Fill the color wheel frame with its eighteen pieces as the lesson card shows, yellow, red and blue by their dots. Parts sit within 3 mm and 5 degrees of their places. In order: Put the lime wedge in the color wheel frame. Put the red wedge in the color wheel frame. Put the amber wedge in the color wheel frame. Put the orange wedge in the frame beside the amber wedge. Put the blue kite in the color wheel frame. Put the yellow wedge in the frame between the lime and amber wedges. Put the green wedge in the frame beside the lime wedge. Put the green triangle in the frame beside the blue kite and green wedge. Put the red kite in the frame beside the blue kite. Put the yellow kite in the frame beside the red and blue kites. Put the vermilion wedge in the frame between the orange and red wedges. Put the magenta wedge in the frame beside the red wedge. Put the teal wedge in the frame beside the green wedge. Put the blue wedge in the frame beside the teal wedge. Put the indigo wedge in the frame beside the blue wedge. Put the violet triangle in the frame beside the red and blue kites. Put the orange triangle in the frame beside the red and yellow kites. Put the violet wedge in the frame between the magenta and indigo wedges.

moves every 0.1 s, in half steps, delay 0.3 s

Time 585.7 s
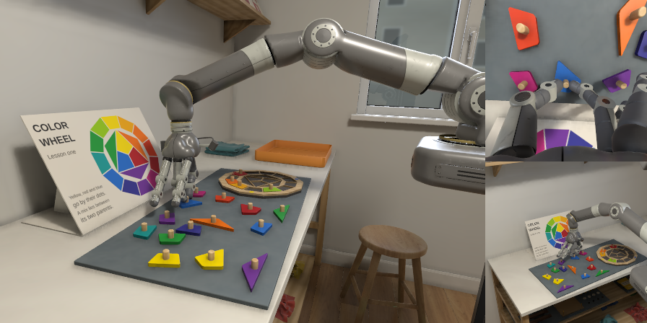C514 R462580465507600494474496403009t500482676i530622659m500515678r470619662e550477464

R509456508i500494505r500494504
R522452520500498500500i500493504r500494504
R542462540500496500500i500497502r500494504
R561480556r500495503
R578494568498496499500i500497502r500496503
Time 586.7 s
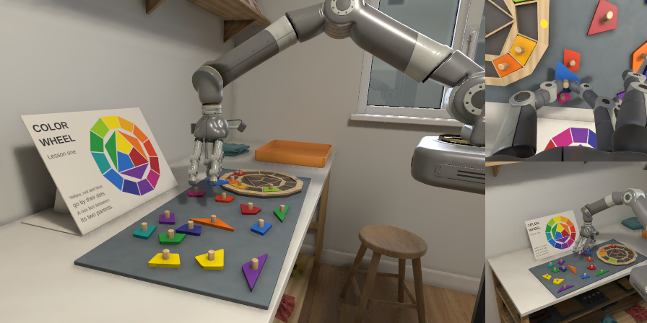C514 R484569484507600494479495402009t500483676i530606670m500515678r470606671e564456475

R588500579500494500500
R588500579500494500500i500501499
R587498576501496498500
R581500571501496498500
R564504558501496498500i500499500
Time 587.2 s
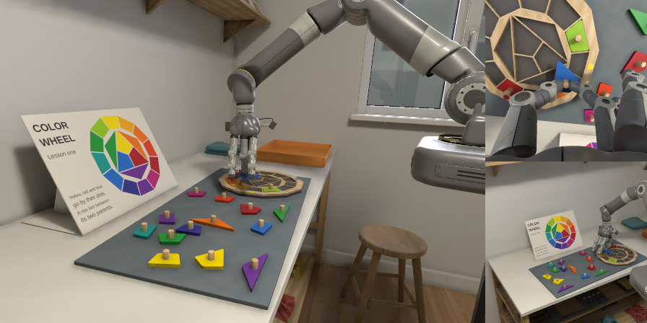C514 R508569506507600494485495401009t500483676i530606671m500515678r470606671e579445485

R547510544
R527520524499498497500
R511526509
R503524503500500500500
R500518500
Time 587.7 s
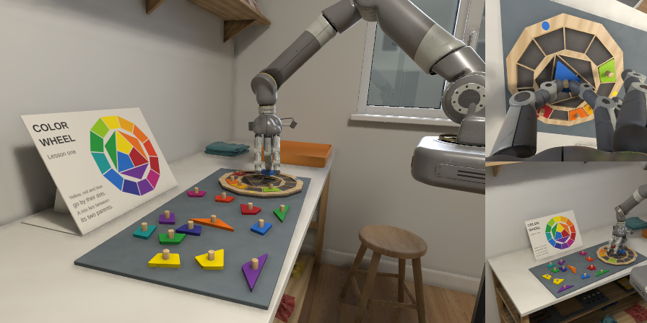C514 R526571522508600495489496401009t500483676i530605671m500515678r470606671e590440492

R501510498
hold
hold
hold
hold
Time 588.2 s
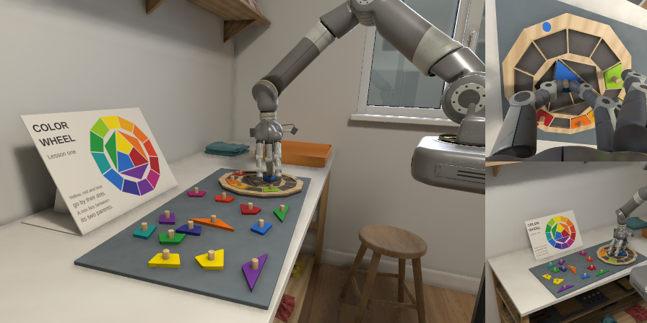C514 R527576522508599494489495401009t500483676i530605671m500515678r470606671e589443494

R500502500
R500506500
R500508500
R500508500
R500508500
R500506500
hold
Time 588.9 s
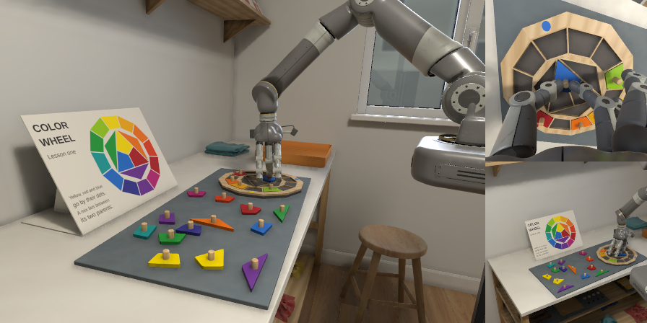C514 R527577522508599494489495401009t500483676i530605671m500515678r470606671e589444495

hold
Rt500503499m500494498
R500498500t500501500m500498500
R500496500t500499500m500501500
R500492500t500498500m500502500
R500478500t500496500m500503500
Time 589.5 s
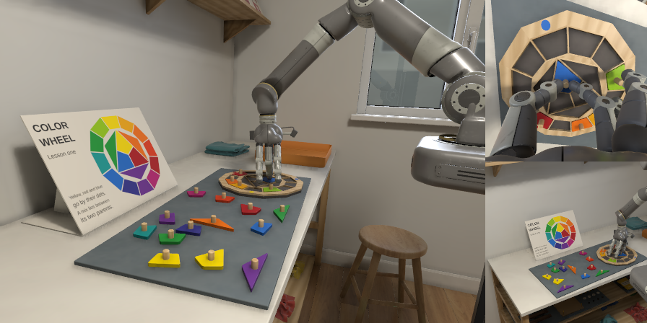C514 R527578522508600494489495401009t500483676i530605671m500515678r470606671e589444495

R499464497t500495500m500504500
R494462484t500491500i500509494m500510500r500509494
R485470468500502500500i500513491r500514490
R474484443i500515490r500514489
R463494419r500510492
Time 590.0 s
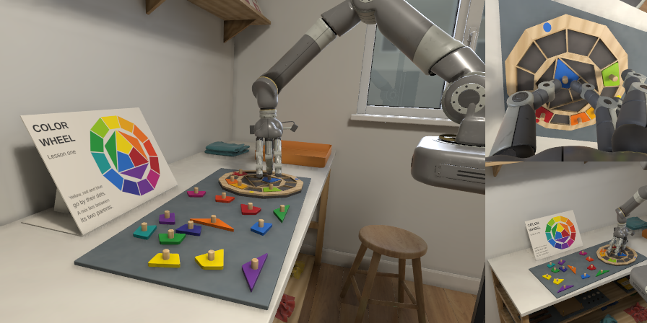C514 R526572522508600495489495401018t500478676i530606671m500519679r470606671e590442494

R454500400i500506495r500507495
R449500389i500503497
R448500387
R448498387500502500500i500505496r500501499
R450500387
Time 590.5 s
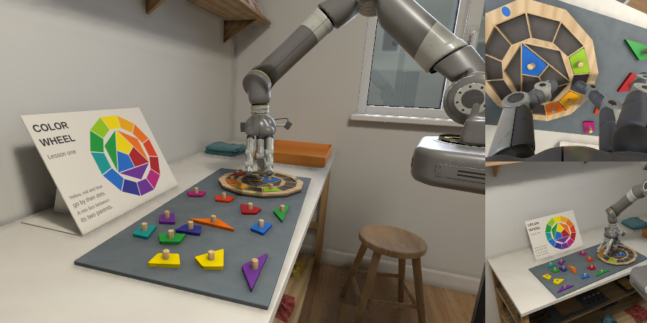C514 R517569501508600494488495401032t500472676i530622660m500527679r470624658e587438485

R450500387i500503497
R448500387
R448500387m500500499
R448500387
R448500387499502502500
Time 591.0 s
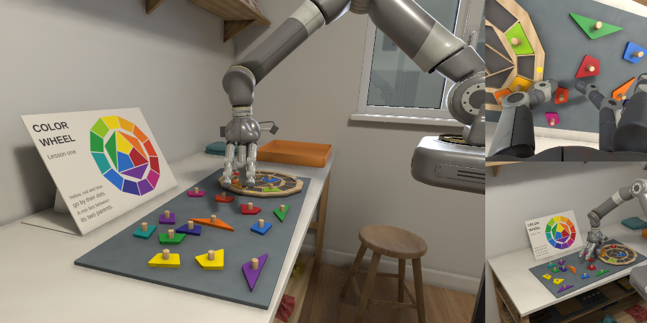C514 R503569469508600495487496401032t500472676i530625657m500527679r470625657e577440473

R448500387
R450500387
R450500387500500500500
R448500387
R448500387
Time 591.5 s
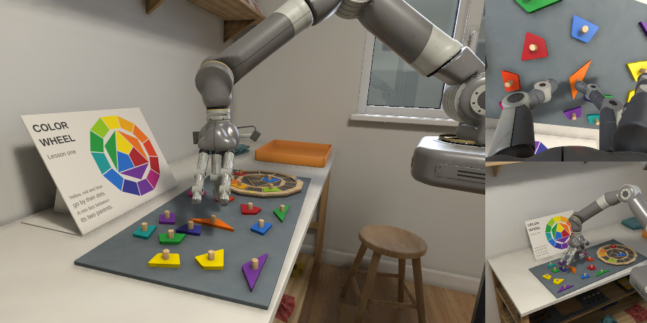C514 R488569437508600495486496401032t500472676i530625657m500527678r470625657e565446459

R450500387499500502500
R450502392499502502500
R452506397
R462516416
R473522441
